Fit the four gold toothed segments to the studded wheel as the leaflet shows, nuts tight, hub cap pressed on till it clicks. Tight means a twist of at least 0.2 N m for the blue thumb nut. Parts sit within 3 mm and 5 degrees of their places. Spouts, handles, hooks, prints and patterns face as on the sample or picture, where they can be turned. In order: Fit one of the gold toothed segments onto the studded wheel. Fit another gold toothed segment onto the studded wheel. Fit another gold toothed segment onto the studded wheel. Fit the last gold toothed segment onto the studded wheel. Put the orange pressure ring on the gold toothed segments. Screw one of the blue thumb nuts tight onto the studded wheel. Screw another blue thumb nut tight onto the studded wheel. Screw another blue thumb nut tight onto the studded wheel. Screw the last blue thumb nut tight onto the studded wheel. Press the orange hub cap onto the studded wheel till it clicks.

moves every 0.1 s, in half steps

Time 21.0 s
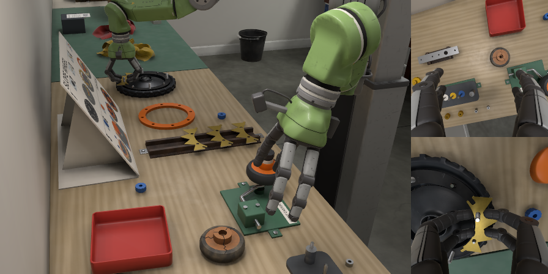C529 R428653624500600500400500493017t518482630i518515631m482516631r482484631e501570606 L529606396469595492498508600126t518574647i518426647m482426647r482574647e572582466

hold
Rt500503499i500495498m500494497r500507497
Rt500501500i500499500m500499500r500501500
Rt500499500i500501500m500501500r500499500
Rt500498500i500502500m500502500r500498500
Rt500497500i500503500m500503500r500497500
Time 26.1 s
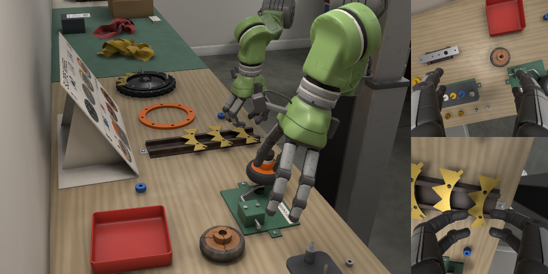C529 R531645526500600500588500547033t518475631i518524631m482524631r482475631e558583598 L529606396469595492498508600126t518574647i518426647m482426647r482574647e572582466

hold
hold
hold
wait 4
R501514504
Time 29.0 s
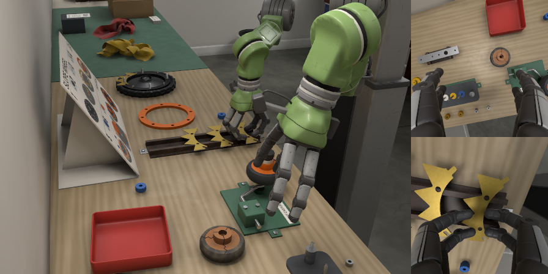C529 R530655526500600500589500547016t518483631i518515631m482516631r482485632e558585598 L529606396469595492498508600126t518574647i518426647m482426647r482574647e572582466

Rt500508496i500488494m500488494r500511493
Ri500488493m500488493r500512492
Rm500488494r500512493
R501498504
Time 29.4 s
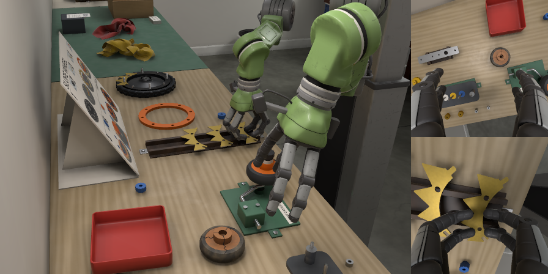C529 R531655526500600500589500547015t518483630i518514631m482515631r482484632e558585598 L529606396469595492498508600126t518574647i518426647m482426647r482574647e572582466

R501492504
R501484504
R500474502t500506497i500490494m500490495r500511494
R502468502t500505497i500491495m500491496r500509495
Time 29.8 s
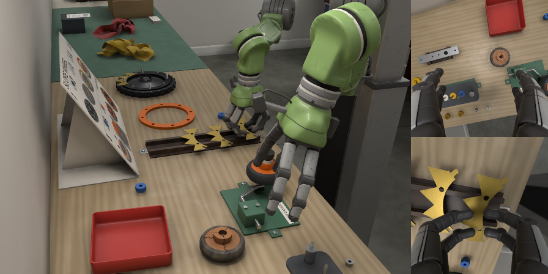C529 R531651527500600500589500546015t518483631i518514631m482515631r482484632e558584599 L529606396469595492498508600126t518574647i518426647m482426647r482574647e572582466

R502468502t500506497
R502470500i500490494m500490495r500511494
R502482502t500507497i500489494m500489495
Rt500507496i500488493m500488494r500512493
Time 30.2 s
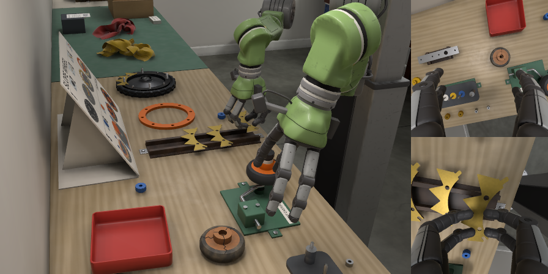C529 R531646527500600500589500546015t518483631i518514631m482515631r482485632e558583599 L529606396469595492498508600126t518574647i518426647m482426647r482574647e572582466

R500500502
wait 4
R501500504
hold
hold
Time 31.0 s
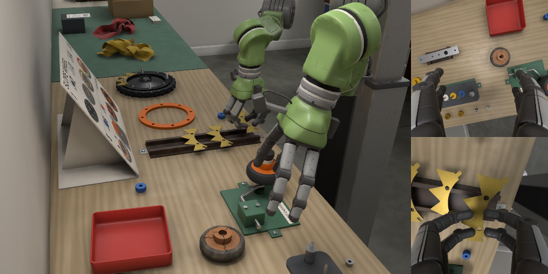C529 R531646527500600500589500546015t518483631i518514631m482515631r482484632e558583599 L529606396469595492498508600126t518574647i518426647m482426647r482574647e572582466

hold
R494492511500510500500
R489482520500522500500
R478476535500538500500
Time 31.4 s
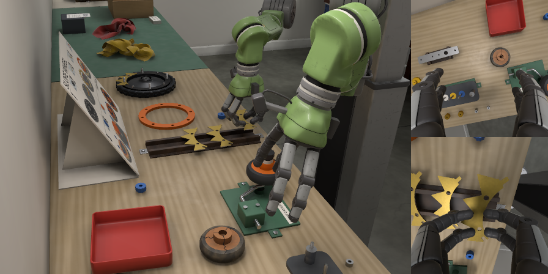C529 R530645528500600500591500542015t518483631i518514631m482515631r482484632e559583600 L529606396469595492498508600126t518574647i518426647m482426647r482574647e572582466

R470474548500552500500
R462478559502562500500
R458486564502568502500
R457494568502570502500
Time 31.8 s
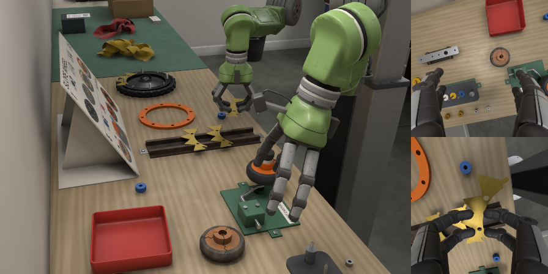C529 R521640540500600500600500496015t518483631i518514631m482515631r482484632e564582605 L529606396469595492498508600126t518574647i518426647m482426647r482574647e572582466

R454498572502570500500
R454500572500570500500
R454500572500570502500
R454500572502568502500
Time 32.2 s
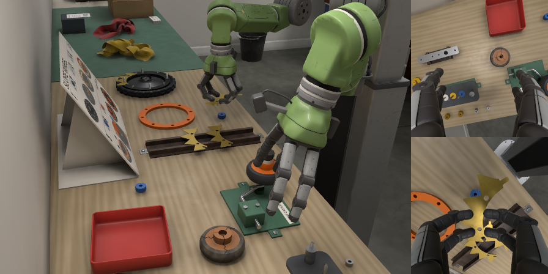C529 R511640555500600499584499446015t518483631i518514631m482515631r482484632e571582605 L529606396469595492498508600126t518574647i518426647m482426647r482574647e572582466

R453500570502568500500
R453500570502570500500
R454500572502570502500
R454500572502570502500
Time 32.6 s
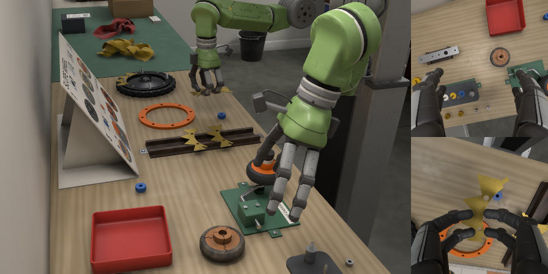C529 R501640570500600499546500411015t518483631i518514631m482515631r482484632e572582599 L529606396469595492498508600126t518574647i518426647m482426647r482574647e572582466

R452500571502570500500
R452500571502570500500
R452500571502570500500
R452500571502570500500
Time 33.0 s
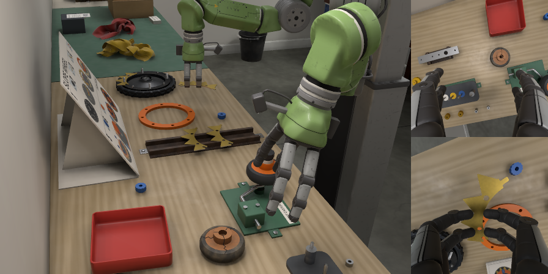C529 R491640586500600500494500400015t518483631i518514631m482515631r482484632e567584594 L529606396469595492498508600126t518574647i518426647m482426647r482574647e572582466

R452498571502570502500
R454498572502568502500
R455498570502568500500
R455498570500570500500 L502498502
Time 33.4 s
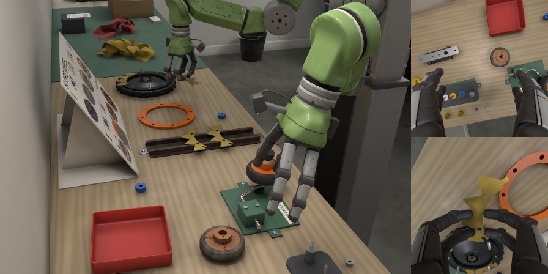C529 R480640601500600500445500417015t518483631i518514631m482515631r482484632e556586593 L529606396469595492498508600126t518574647i518426647m482426647r482574647e572582466

R455498570500570502500
R455500570502568502500
R455498570502568500500
R457498566500566500500
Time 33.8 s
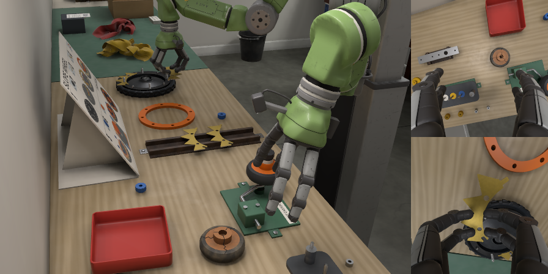C529 R470640616500600500410500456015t518483631i518514631m482515631r482484632e544586596 L529606396469595492498508600126t518574647i518426647m482426647r482574647e572582466

R462500563500560502500
R484510550502544502500
R506520537502526500500
R513524520
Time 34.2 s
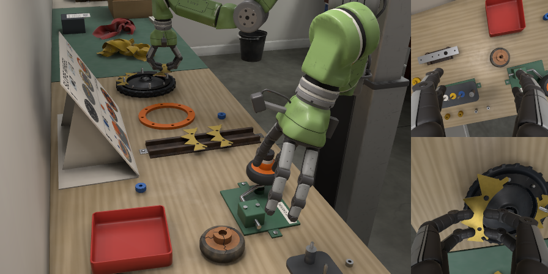C529 R465642626500600500401500487015t518483631i518514631m482515631r482484632e538586599 L529606396469595492498508600126t518574647i518426647m482426647r482574647e572582466

R509522507500502502500t500506497i500491495m500492497r500508496
R506512503
hold
Rm500492496
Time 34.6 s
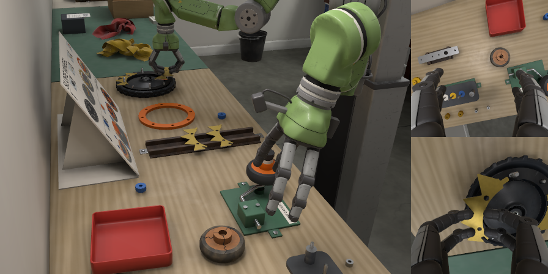C529 R467645628499600500401499489015t518483631i518514631m482515631r482484632e539586599 L529606396469595492498508600126t518574647i518426647m482426647r482574647e572582466

hold
hold
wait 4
R504508501
R504516499500500498500
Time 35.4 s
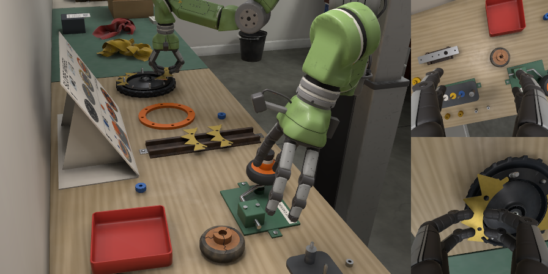C529 R467646628499600500401499489015t518483631i518514631m482515631r482484632e539586599 L529606396469595492498508600126t518574647i518426647m482426647r482574647e572582466

R504516499
R502514500
R504516501
R502518502
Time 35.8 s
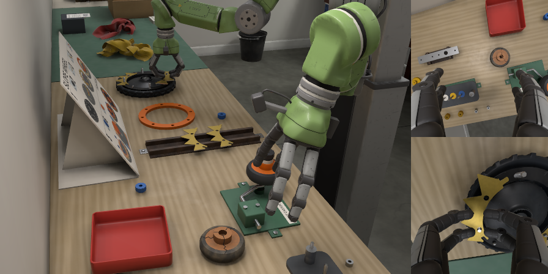C529 R467650627500600501401500489015t518483631i518514631m482515631r482484632e539587599 L529606396469595492498508600126t518574647i518426647m482426647r482574647e572582466

R502520502
R502518500
hold
R502504500
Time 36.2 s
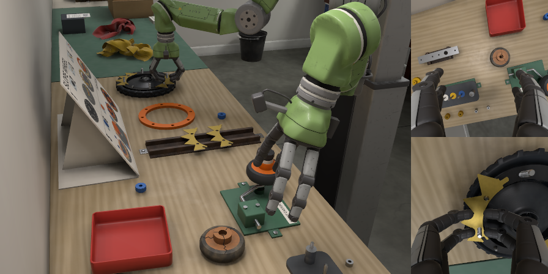C529 R467653628500600501401500489015t518483631i518514631m482515631r482484631e539587599 L529606396469595492498508600126t518574647i518426647m482426647r482574647e572582466

Rt500507496i500489494m500490496r500510496
Ri500488493m500489495r500511495
Rt500508496
hold
Rt500506497i500490495m500491496r500508497
Rt500502499i500496499m500497499r500503499
Rt500499500i500501500m500501500r500499500
Rt500498500
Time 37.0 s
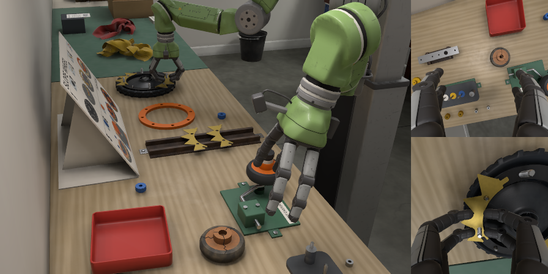C529 R467653627500600501401500489015t518483630i518514631m482515631r482484631e539587599 L529606396469595492498508600126t518574647i518426647m482426647r482574647e572582466

Rt500497500i500503500m500503500r500497500
Rt500497500i500503500
Rt500495500i500509501m500508500r500492501
Rt500495500i500512501m500508500r500489501
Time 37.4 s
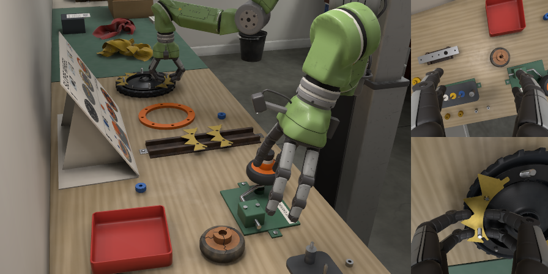C529 R467653628500600501401500489021t518479631i518517630m482518631r482483630e539587599 L529606396469595492498508600126t518574647i518426647m482426647r482574647e572582466

Ri500513501r500488501
Rt500497501i500505500r500492500
Ri500500499
hold
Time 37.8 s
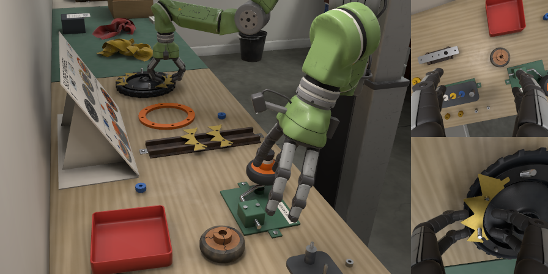C529 R467653627500600501401500489035t518476630i518527631m482524631r482474630e539587599 L529606396469595492498508600126t518574647i518426647m482426647r482574647e572582466

Ri500498500
R502488502r500499501
R502472500500498500500r500500501
R505454493500490502500r500502500
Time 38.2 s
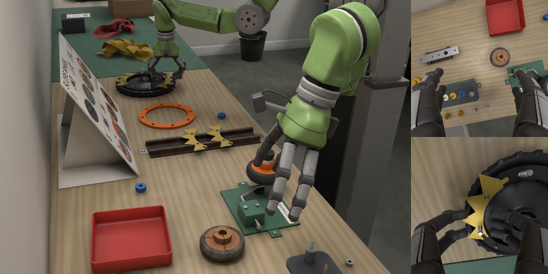C529 R467650628500600501401500489034t518475631i518525631m482525631r482472631e539587599 L529606396469595492498508600126t518574647i518426647m482426647r482574647e572582466

R509446481500478500500r500503500
R518454464500458500500t500501500
R524466447500440500500r500502500
R528480436500432498500
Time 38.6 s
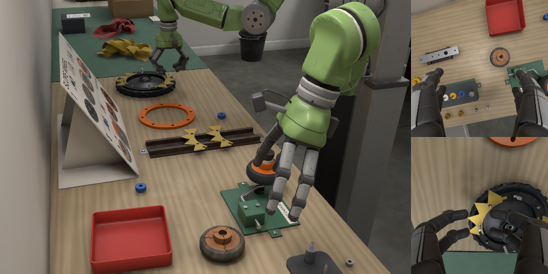C529 R470641620499600501408500460034t518475631i518525631m482525631r482475631e544586596 L529606396469595492498508600126t518574647i518426647m482426647r482574647e572582466

R529492432500430498500e537490484 Le500502500
R531498432498430498500
R531500434498430498500
R531500434498430500500
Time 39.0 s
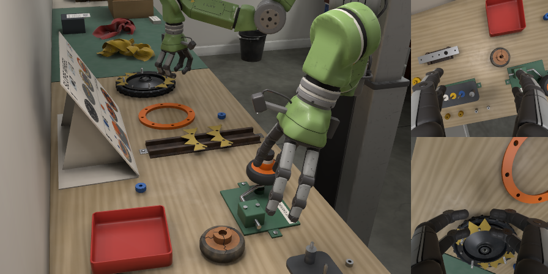C529 R477640605500600501441501419033t518476631i518525631m482525631r482475631e552585593 L529606396469595492498508600126t518574647i518426647m482426647r482574647e572582466

R531500432498430500500
R531500432498430500500
R531502432498430500500
R531500434498430500500
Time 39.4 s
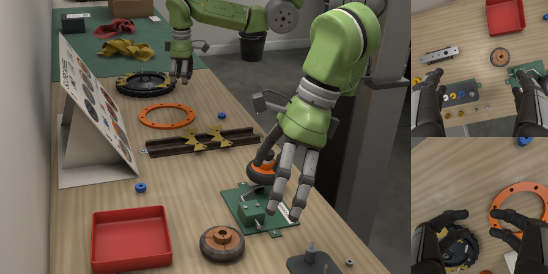C529 R483640590500600501491501400033t518476631i518525631m482525631r482475631e560584593 L529606396469595492498508600126t518574647i518426647m482426647r482574647e572582466

R531500434498430498500
R531500434498430498500
R531500432498430500500
R533500432498430500500
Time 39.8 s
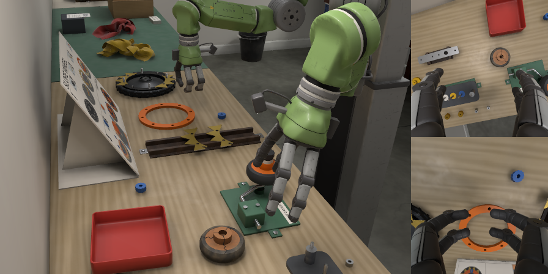C529 R490640574500600501543501410033t518476631i518525631m482525631r482475631e564583595 L529606396469595492498508600126t518574647i518426647m482426647r482574647e572582466

R531500434498430500500
R531500434498430500500
R531500434498430500500
R531498434498430498500
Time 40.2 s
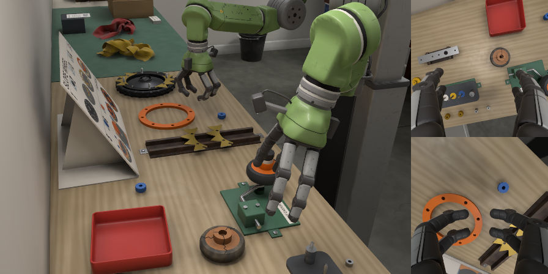C529 R496640559500600501583501445033t518476631i518525631m482525631r482475631e563582597 L529606396469595492498508600126t518574647i518426647m482426647r482574647e572582466

R531498432498430498500
R531500432498430500500
R531500434498430500500
R531498434498432498500
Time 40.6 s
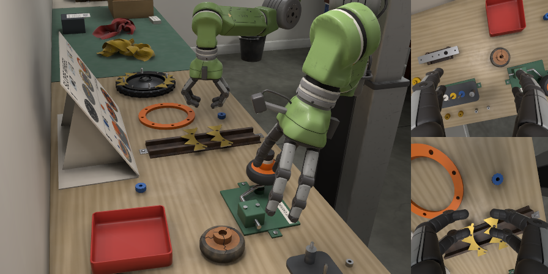C529 R503640544500600501600500495033t518476631i518525631m482525631r482475631e559582596 L529606396469595492498508600126t518574647i518426647m482426647r482574647e572582466

R531498432498432498500
R533500432498436500500
R531502434496444499500
R528508440498466500500
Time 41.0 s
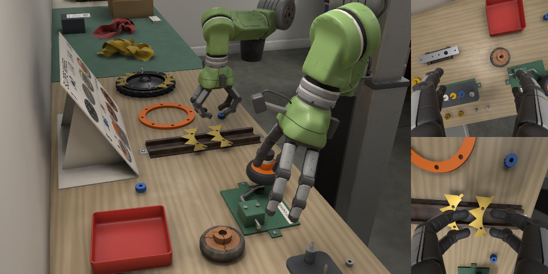C529 R509640529500600501591500542033t518476631i518525631m482525631r482475631e554582591 L529606396469595492498508600126t518574647i518426647m482426647r482574647e572582466

R524514449498486500500
R515518468
R508520487
R505512497
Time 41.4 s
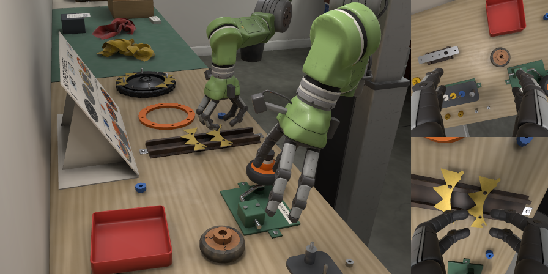C529 R513644521500600501588500547033t518476631i518525631m482525631r482475631e552583587 L529606396469595492498508600126t518574647i518426647m482426647r482574647e572582466

hold
hold
hold
hold
hold
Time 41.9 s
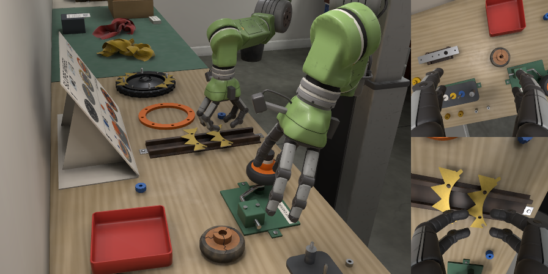C529 R513645521500600500588500547033t518476631i518525631m482525631r482475631e552583587 L529606396469595492498508600126t518574647i518426647m482426647r482574647e572582466

hold
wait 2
R499514504
R499530506500502500500
R499536506
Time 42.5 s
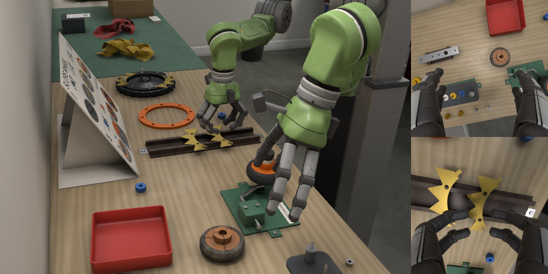C529 R513648521500600500588500547033t518476631i518525631m482525631r482475631e552584587 L529606396469595492498508600126t518574647i518426647m482426647r482574647e572582466

R501536504
R501528504
R502518502
R502508502
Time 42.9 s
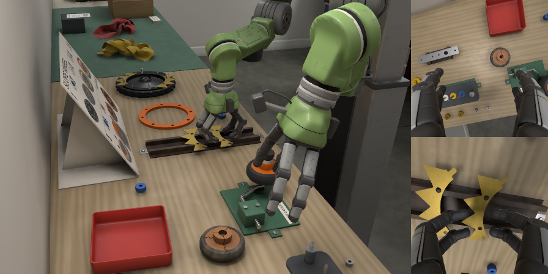C529 R513654521500600500589499546033t518476631i518525631m482525631r482475631e552585587 L529606396469595492498508600126t518574647i518426647m482426647r482574647e572582466

hold
hold
Rt500502499i500497500m500497500r500503500
Rt500504499i500495500m500495500r500505500
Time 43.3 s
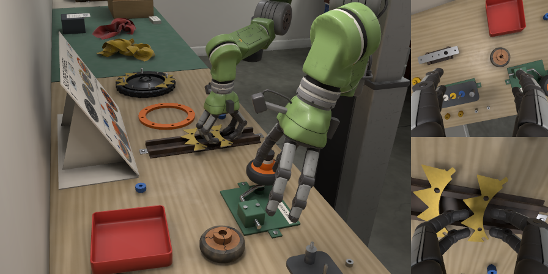C529 R513655521500600500589500546031t518476631i518524631m482524631r482476631e552585587 L529606396469595492498508600126t518574647i518426647m482426647r482574647e572582466

Ri500495500m500495500r500505500
Rt500503500i500495500m500495500r500505500
Rt500503500i500495500m500495500r500506499
Ri500495500m500495500r500506499
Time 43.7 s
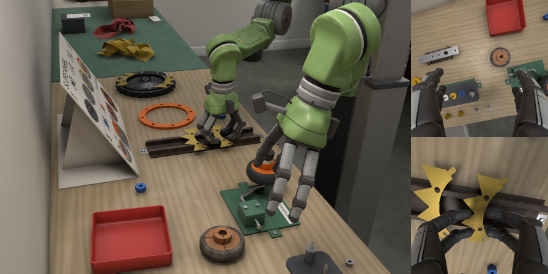C529 R513655521500600500589500546021t518481630i518518631m482517631r482481631e552585587 L529606396469595492498508600126t518574647i518426647m482426647r482574647e572582466

Rt500503500i500495500m500495500r500506499
Rt500503500i500495500m500495500r500506499
Rt500504500i500495500m500495500r500506499
Rt500500499i500497498m500497498r500503498
Rt500503498i500493496m500494496r500508496
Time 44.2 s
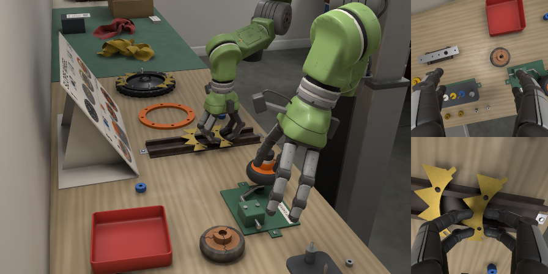C529 R513654521500600500589500546016t518482631i518515632m482515632r482482632e552585587 L529606396469595492498508600126t518574647i518426647m482426647r482574647e572582466

Rt500505496i500490493m500490493r500512493
Rt500506496i500490494r500513493
R499492504t500505497i500491495m500491496r500510495
R500482502t500504498i500493496m500493497r500508496
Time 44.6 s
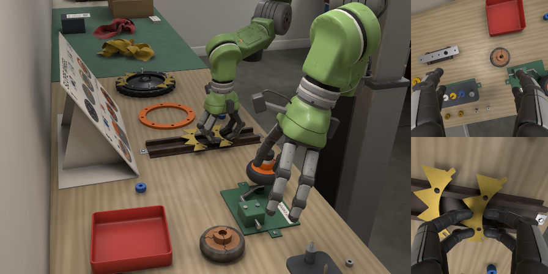C529 R513654522500600500589500546016t518482630i518514631m482514630r482483631e552585587 L529606396469595492498508600126t518574647i518426647m482426647r482574647e572582466

R500474500
R502468500
R502466500t500505498i500492496m500492496
R502472502t500505497i500491495m500491495r500509495
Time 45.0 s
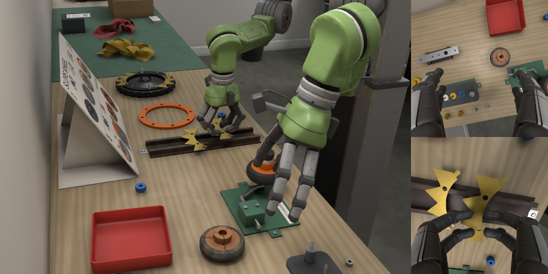C529 R513648521500600500589500546017t518482630i518514631m482514631r482483631e553584587 L529606396469595492498508600126t518574647i518426647m482426647r482574647e572582466

R502484502t500506497i500490494m500490495r500511494
hold
R500498502
hold
R499496504
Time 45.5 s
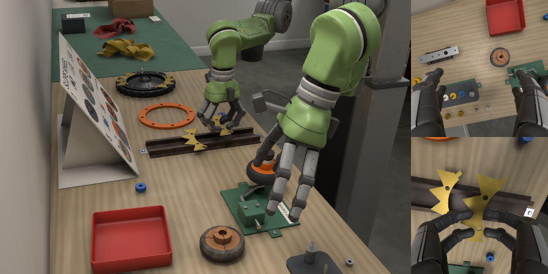C529 R513646521500600500589500546016t518482630i518514631m482514631r482483631e552583587 L529606396469595492498508600126t518574647i518426647m482426647r482574647e572582466

R494490511500494500500
R484482524500488500500
R471476544500480500500
R460472561500474500500
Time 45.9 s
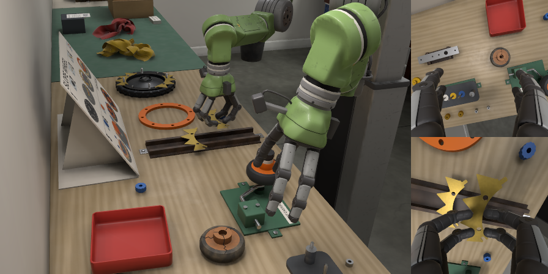C529 R509643526500600500584500554016t518482630i518514631m482514631r482483631e553582589 L529606396469595492498508600126t518574647i518426647m482426647r482574647e572582466

R452480573502468500500
R443488580502464502500e510484514 Le500502500
R440496584502464500500
R442500586502466500500
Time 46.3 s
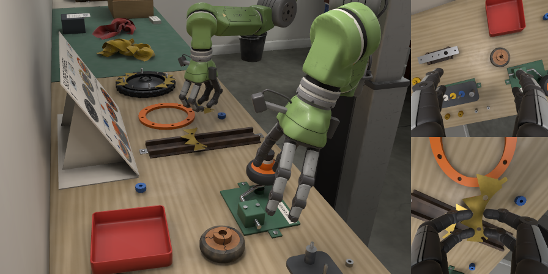C529 R497640543500600500568500573016t518482630i518514631m482514631r482483631e555579592 L529606396469595492498508600126t518574647i518426647m482426647r482574647e572583466

R440500586502464502500
R440498586502464502500
R440500586502464500500
R440500586502464502500
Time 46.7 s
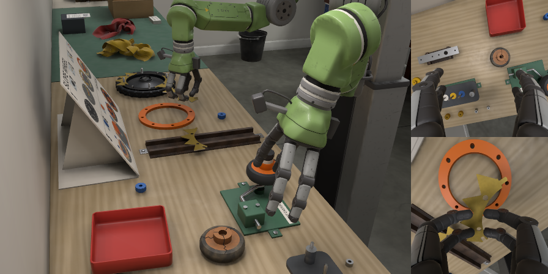C529 R486640559500600500549500587016t518482630i518514631m482514631r482483631e554578592 L529606396469595492498508600126t518574647i518426647m482426647r482574647e572583466

R440500586502464502500
R440500586502464500500
R440498586502466500500
R438498585504466503500
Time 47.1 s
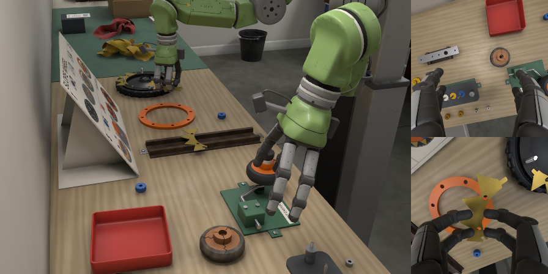C529 R471640579500600500521500598016t518482630i518514631m482514631r482483631e547577591 L529606396469595492498508600126t518574647i518426647m482426647r482574647e572583466

R440500586504464503500
R440500584502464502500
R443502580502470500500
R448506575502476500500
